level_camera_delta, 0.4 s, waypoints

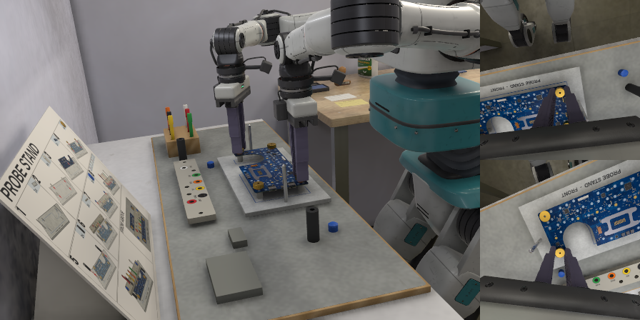R -39 397 1155, 0 100 0, -30 0 -95, 20. L 91 396 951, 0 100 0, 15 0 -99, 20. Base. Camera 461, -3 35 94, 100 9 0

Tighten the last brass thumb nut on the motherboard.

R500500500500610500480 L500500500500610500480 B500500500
